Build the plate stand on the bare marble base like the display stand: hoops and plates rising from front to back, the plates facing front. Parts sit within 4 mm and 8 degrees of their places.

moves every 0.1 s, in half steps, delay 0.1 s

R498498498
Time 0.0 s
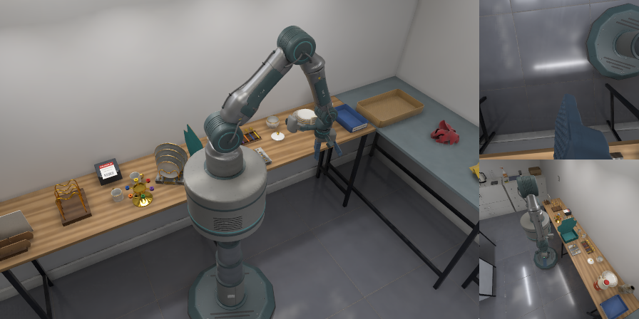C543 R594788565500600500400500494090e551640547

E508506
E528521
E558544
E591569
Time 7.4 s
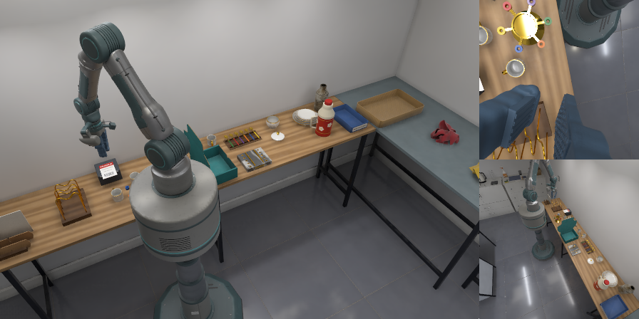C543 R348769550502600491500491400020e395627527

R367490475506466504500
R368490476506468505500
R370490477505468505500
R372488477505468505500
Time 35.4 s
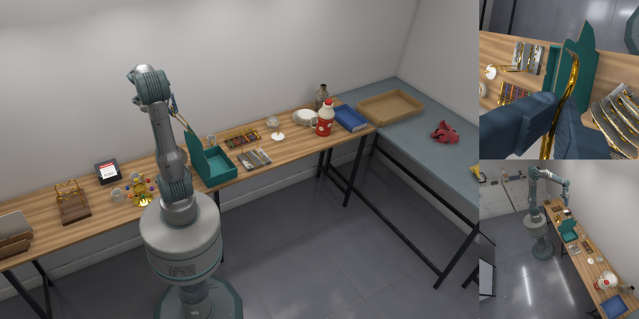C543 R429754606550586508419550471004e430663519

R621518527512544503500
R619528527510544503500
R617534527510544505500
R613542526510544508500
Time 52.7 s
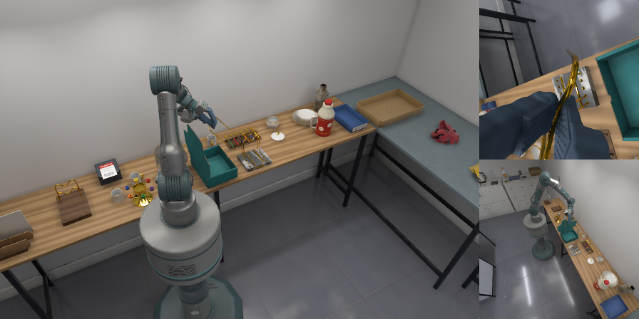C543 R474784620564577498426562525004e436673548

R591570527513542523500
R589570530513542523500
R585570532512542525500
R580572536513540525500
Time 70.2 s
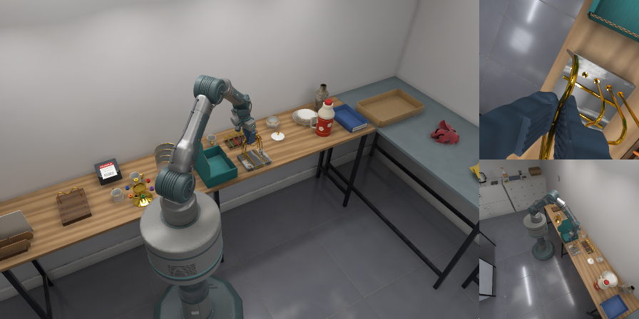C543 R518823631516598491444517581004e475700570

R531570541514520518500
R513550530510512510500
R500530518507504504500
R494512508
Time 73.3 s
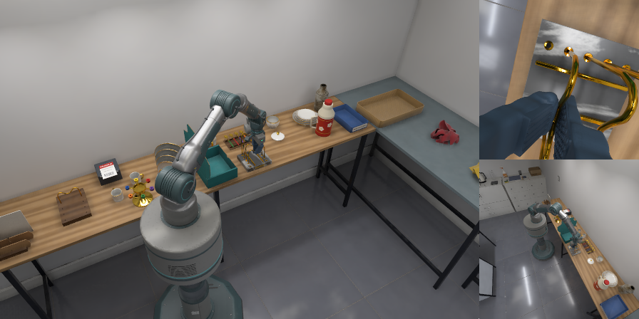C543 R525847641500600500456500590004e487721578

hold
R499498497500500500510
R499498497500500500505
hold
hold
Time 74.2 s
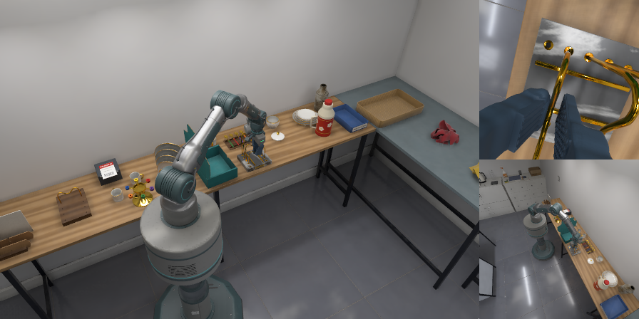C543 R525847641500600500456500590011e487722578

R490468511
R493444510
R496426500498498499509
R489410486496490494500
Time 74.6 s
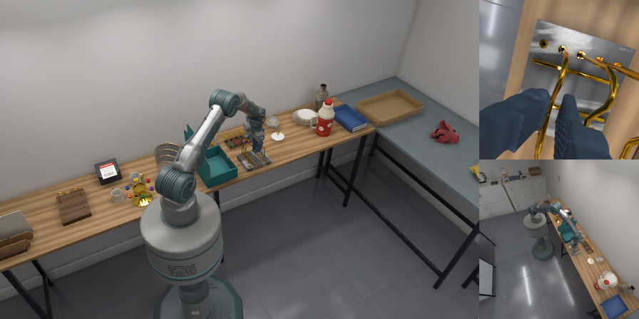C543 R524842642500600500456500590011e486719577

R477404470495480488500
R461402459491470484500
R450402452489464480500
R438408449487458479500
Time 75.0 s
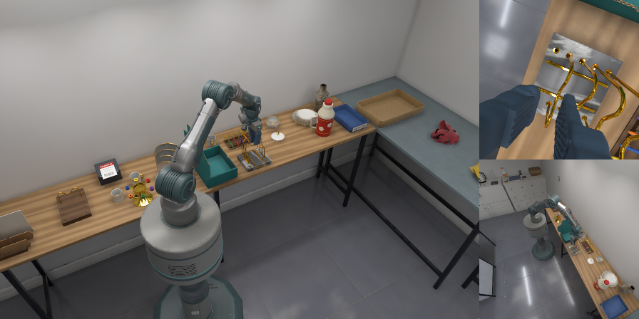C543 R520823637508600497445507583020e478703571

R431414449488454480500
R426420453489454482500
R419424458491454484500
R411428462490454487500
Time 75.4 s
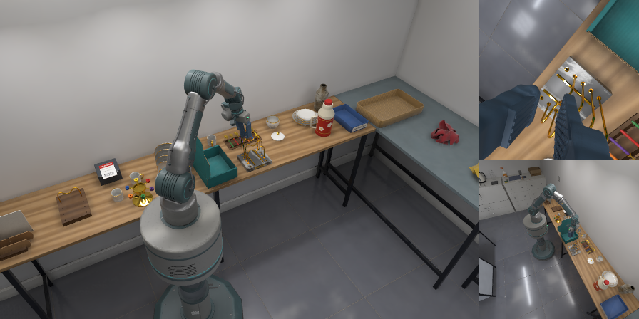C543 R506805628524597495424522561020e463685560

R403432466491454489500
R395438471491454491500
R390442474491454495500
R386448477492456496500
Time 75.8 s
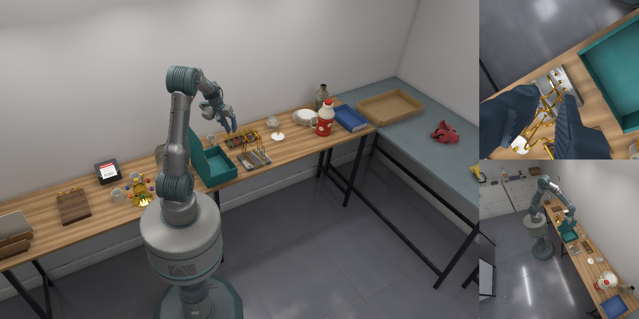C543 R487791621534594499411532531020e449673546

R383454479493458497500
R378462478494458501500
R375468479494458502500
R372474478492458504500
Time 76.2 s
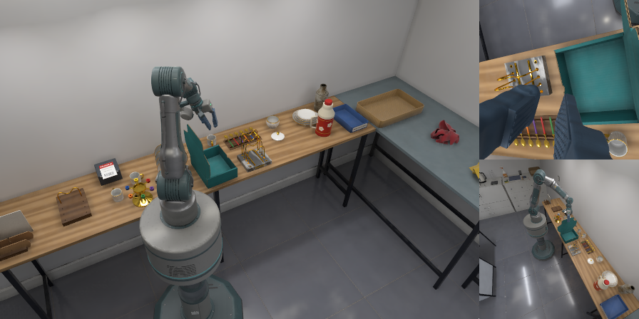C543 R463781616535593506407535501020e439667534

R372482478492458503500
R372492478493460505500
R370500475492460506500
R370508472492460506500
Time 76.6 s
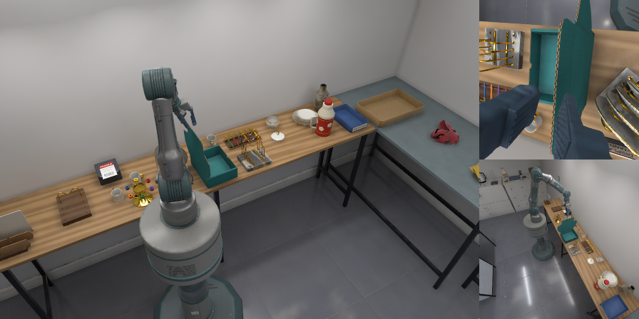C543 R436778612532594512410534471020e432665526

R371518471491460505500
R373526468493460505500
R375532468492460505500
R376538465492462504500
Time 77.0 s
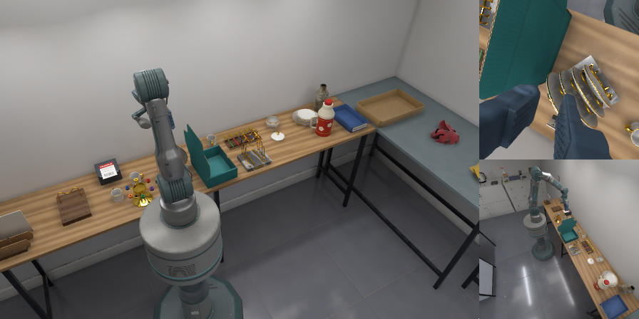C543 R410781606526595515422530445020e426665525

R377542465492462504500
R380546462490462505500
R381548461490462504500
R380550461493462504500
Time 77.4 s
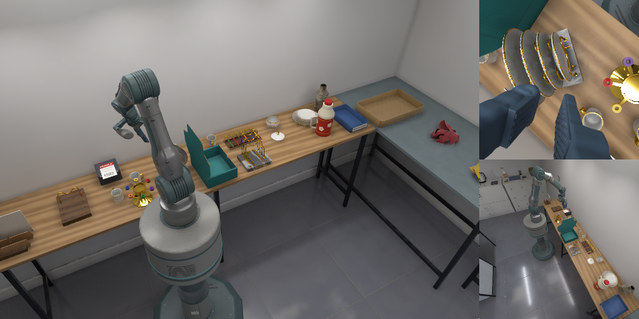C543 R384789598521596516440526424020e416668528

R382550461492464503500
R383550461490464503500
R383548462490464503500
R381548463491462504500
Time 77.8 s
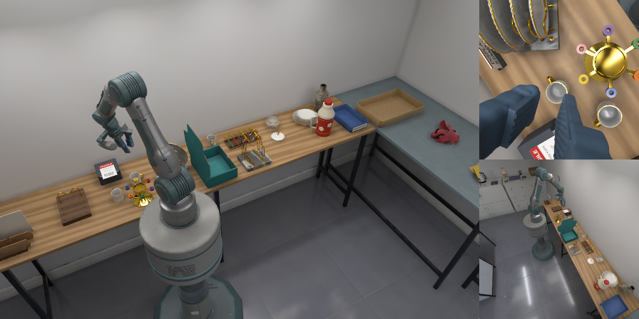C543 R360800591516597516462521410020e402674532

R378548464491462503500
R378546466490462503500
R378544467491464504500
R380544464491464505500
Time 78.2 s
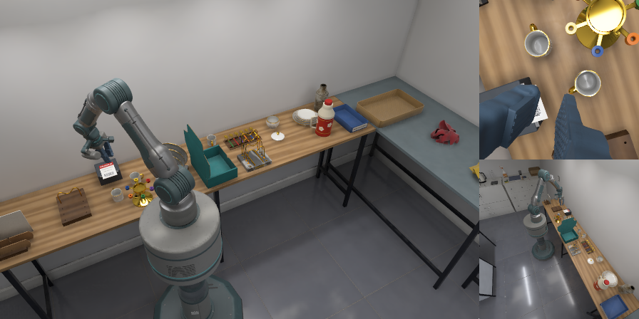C543 R335810583512598513487514402020e386683535

R379542465490462505500
R380544463490460504500
R380544462490460505500
R382548459489462507500
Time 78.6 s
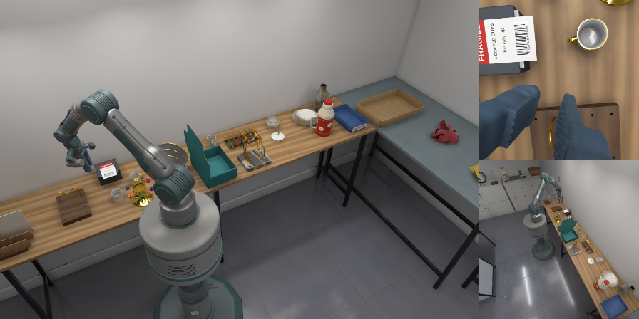C543 R310818576508599509514508401020e371695535

R388552458488462508500
R405556462490466507500
R426556469491472507500
R456548481495482507500
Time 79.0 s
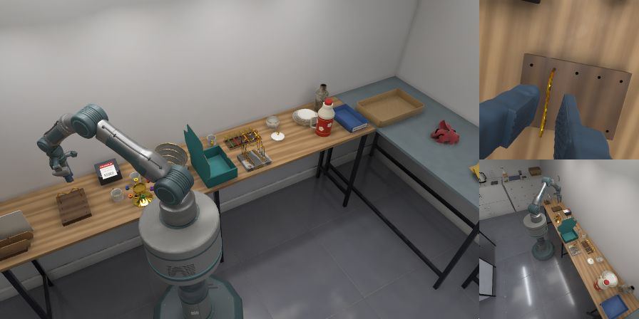C543 R287829568503600502540501408020e358711535

R481534489
R494516495
R499506497
R501500498
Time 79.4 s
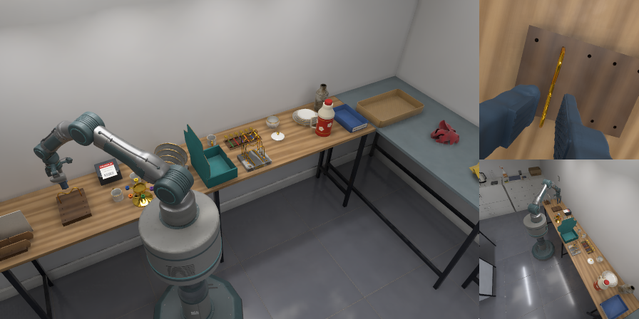C543 R280837566501600500547500412020e353719535

hold
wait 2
R505498498
R507498499
hold
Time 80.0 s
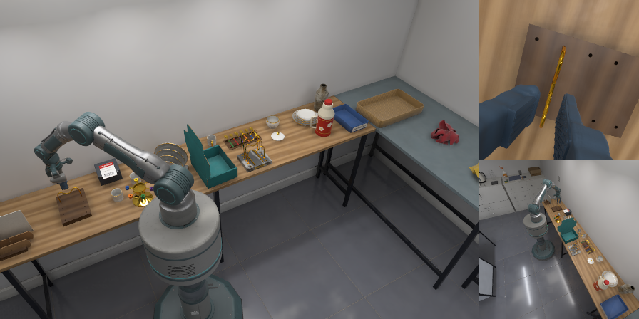C543 R281837566500600500547500412020e353719535

hold
hold
R501524498
R500550500500498500500
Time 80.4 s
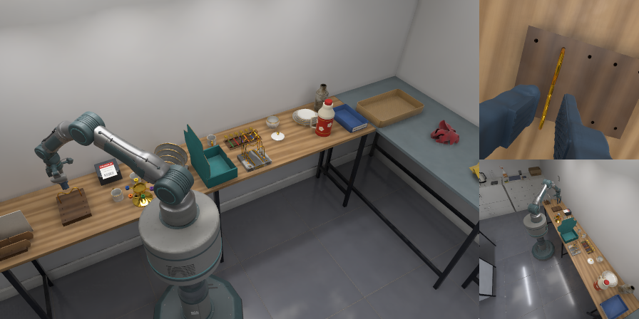C543 R281837566500600500547500412020e354719535

R501562503
R501552503
R501538503
R499524502
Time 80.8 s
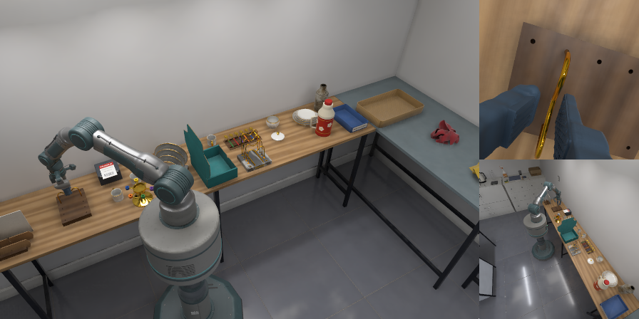C543 R281850567501600500547500412020e351727536

R502512501
hold
R503496499
R501496498500500500480
hold
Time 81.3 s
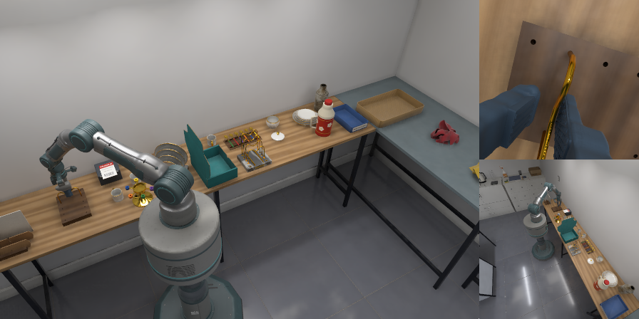C543 R280853567500600500547500412020e350729537

hold
hold
hold
hold
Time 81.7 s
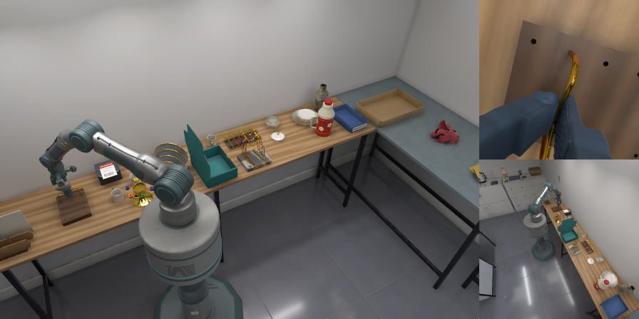C543 R280853567501600500547500412004e350730537

R503472499
R504448500
R511430501502504501500
R524430506504508497500
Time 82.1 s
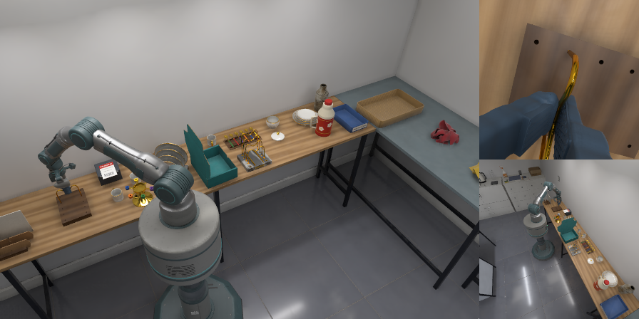C543 R280846567500600500547500412004e351726537

R551428518508516493500
R579428529512526490500
R599430533514532489500
R611432536516532487500
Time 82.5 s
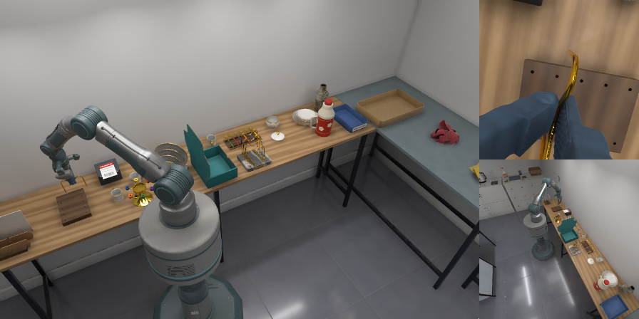C543 R292832572504600506534504406004e358712536

R615438536517532487500
R617440535518534488500
R620442532518534489500
R621442532519532491500
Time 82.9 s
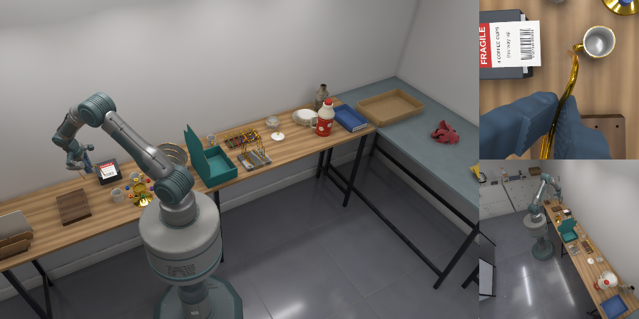C543 R316819580514598516512514402004e369697535

R620442532519532491500
R620442531520532490500
R620442531520532491500
R621442532519530492500
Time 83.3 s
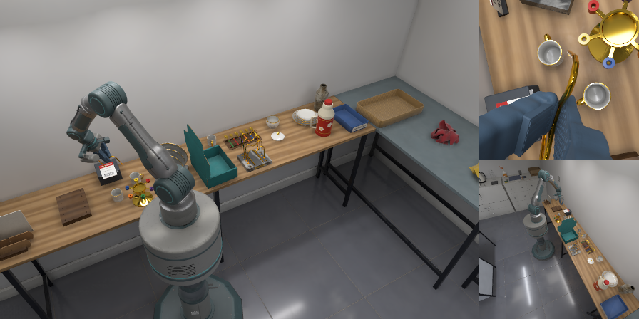C543 R340808587524594524491527404004e383684533

R620440534519530490500
R620438534520530491500
R618438534520530490500
R618438534520532490500
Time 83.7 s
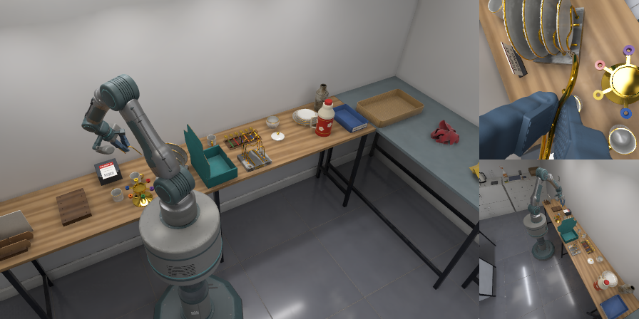C543 R365796594534589530472540413004e396675531

R617438534520532491500
R618438534519532490500
R619438532520532490500
R620442529520534490500
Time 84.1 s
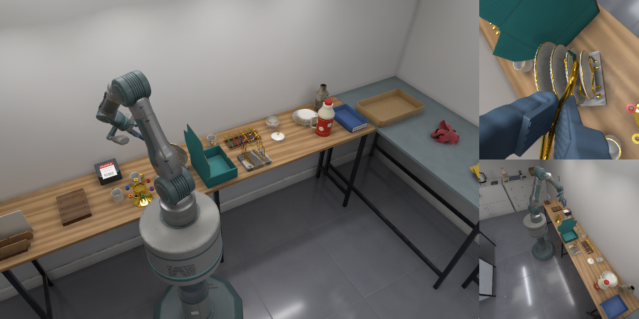C543 R389784601546582532457553427004e408670528

R619446528519534492500
R622450527520536492500
R625456523520536494500
R628464523519536495500
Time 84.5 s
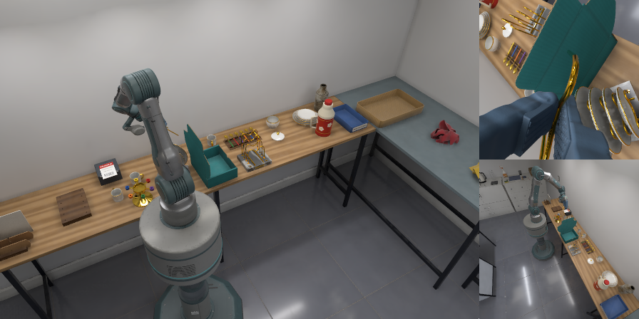C543 R414773608558576530444564448004e418667526

R627476520518538498500
R629488519518540501500
R629504516516540504500
R626518514517538507500
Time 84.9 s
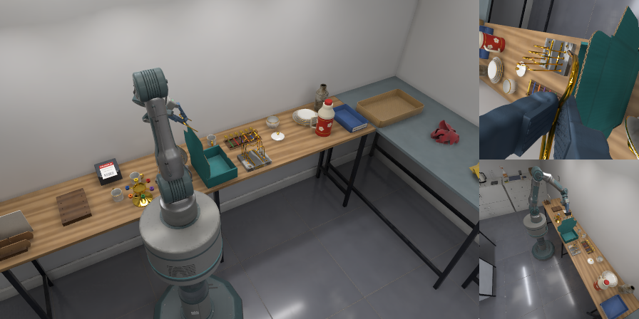C543 R440769612565573522432568473004e426666527

R621532511515538511500
R616542507515540514500
R613552507513540517500
R608560508512540517500
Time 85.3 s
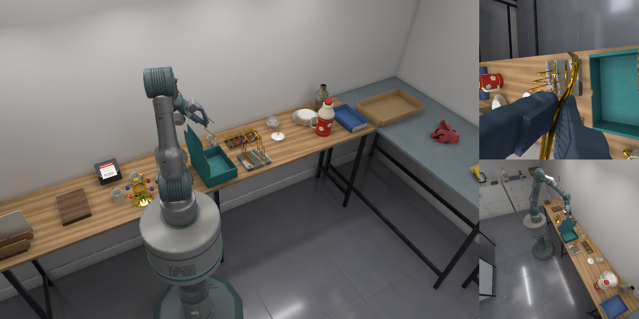C543 R465777615563577511422563501004e433667533

R602566505511540520500
R596570506511540522500
R593572505513540521500
R591574506511542522500
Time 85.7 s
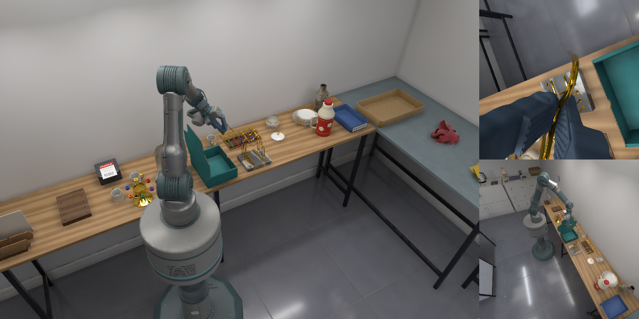C543 R486791616552585501418550528004e442672544

R588574508511542524500
R584576513511542524500
R580578514511542523500
R576578518511542526500
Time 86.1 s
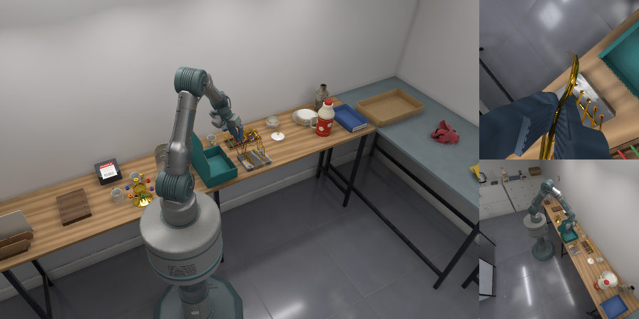C543 R504808619536593493424533556004e456680556

R574580523513540525500
R572582528514538525500
R567584532516536527500
R561586536518534526500
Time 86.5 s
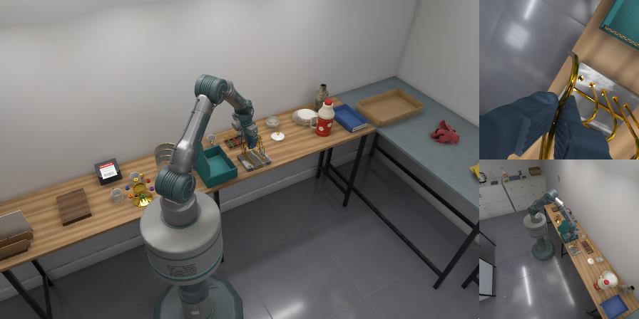C543 R520825625515599494439514578004e474695566

R547582537517528520500
R531572537515522517500
R514550529510512510500
R501532519
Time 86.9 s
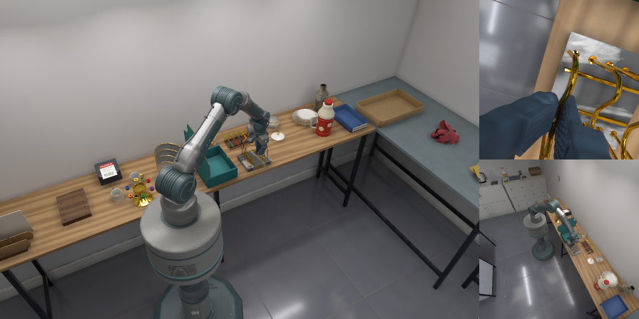C543 R529842632499600502455497589004e488712571

R495512509503502499500
hold
hold
hold
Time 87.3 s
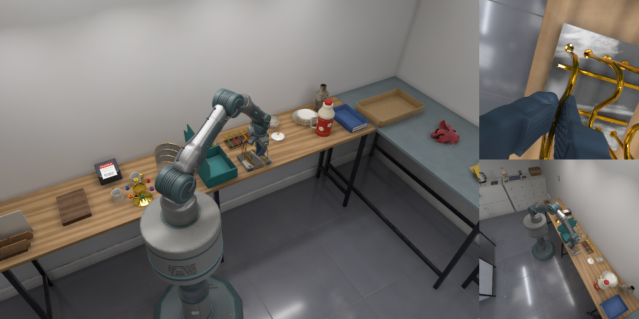C543 R529845634498600504456496590004e490717573

hold
hold
R495496497
hold
R495496497
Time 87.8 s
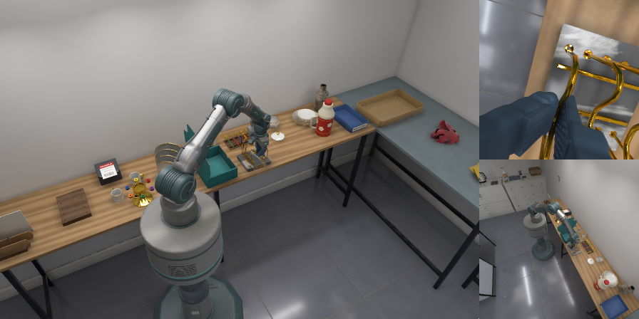C543 R529845634498600504456496590004e490716573

hold
hold
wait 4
R499500497
R497504496501500503500
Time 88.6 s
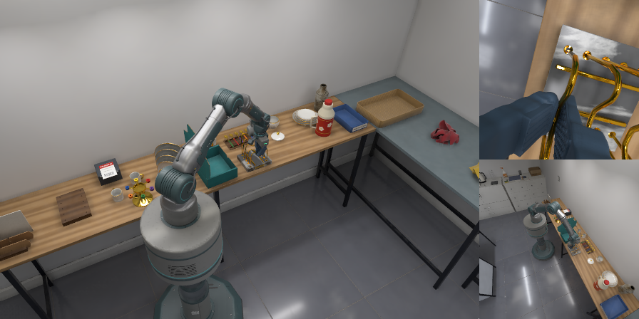C543 R529845634498600504456496590004e490716573

R497506496
R497508496
R499508497
R499508497
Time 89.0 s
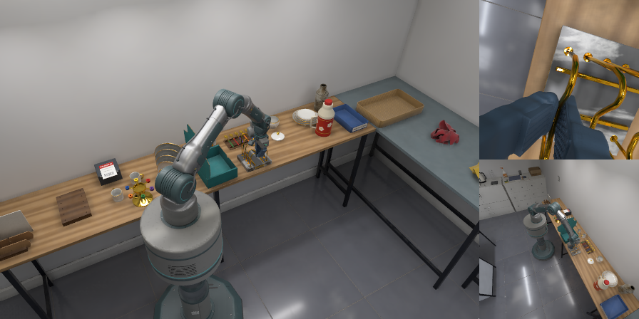C543 R528847634497600504456495590004e490718573

R499508497
R496510498
R496508498
R498508499
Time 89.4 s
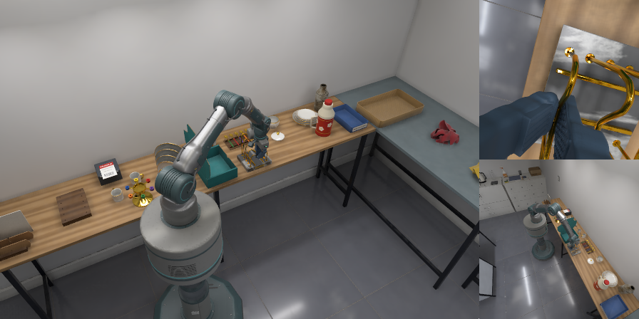C543 R528850634497600504456495590004e491719574

R499508497
R499508497
R499506497
hold
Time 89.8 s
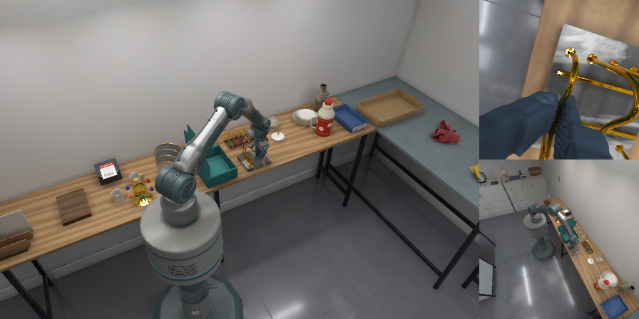C543 R529852634497600504456495590004e491721575

hold
R496498498502500501510
R496498498500500500505
R497498496500500500500
hold
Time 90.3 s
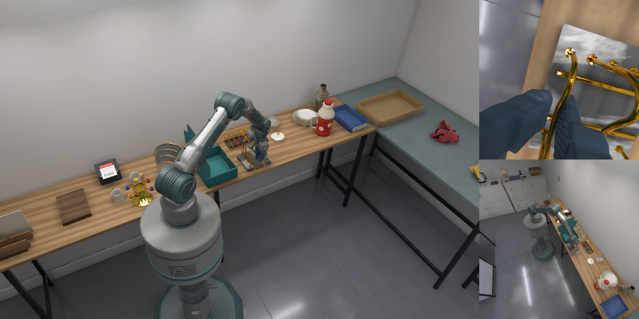C543 R528852634497600505456494590016e492721575

hold
hold
hold
hold
R498472499
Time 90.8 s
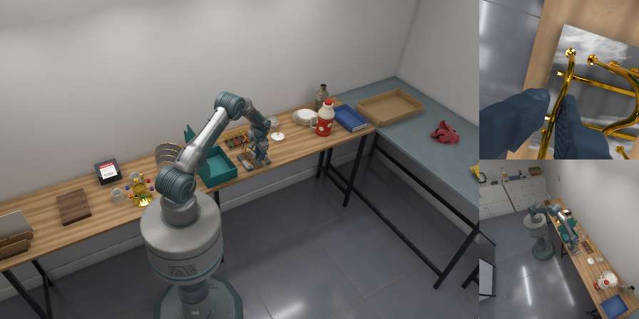C543 R528852634497600505456494590011e492721575

R499446497
R499428488
R495426475498500499500
R486420460496500498500
